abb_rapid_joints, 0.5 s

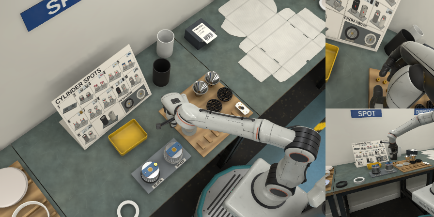R joints -18 2 110 -52 57 54, 608 87 78, -1 0 -100, 85 -52 -1, 12, tips 24 42 155, 25 91 156, 9 62 105, -14 57 94, -31 56 84. Torso joints 325. Base. Camera 214 678 1566, 26 -36 -89, -76 -65 4
MoveAbsJ [-17.8,2.1,110.1,-51.8,56.6,54.1], vmax, fine, tool0;
g_MoveTo 12.4;
Set_thumb [23.9,42.4,154.6];
Set_index [24.6,90.6,156.2];
Set_middle [9.2,61.7,105.5];
Set_ring [-13.9,57.3,93.5];
Set_little [-30.7,55.8,84.5];
Set_torso [325.2];
Set_base [0.0,0.0,0.0];

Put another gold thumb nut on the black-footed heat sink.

MoveAbsJ [-12.3,6.9,110.5,-53.8,50.8,59.6], vmax, fine, tool0;
Set_thumb [24.0,42.4,154.6];
Set_index [24.1,90.6,156.1];
Set_middle [9.2,61.7,105.6];
Set_little [-30.4,55.8,84.6];
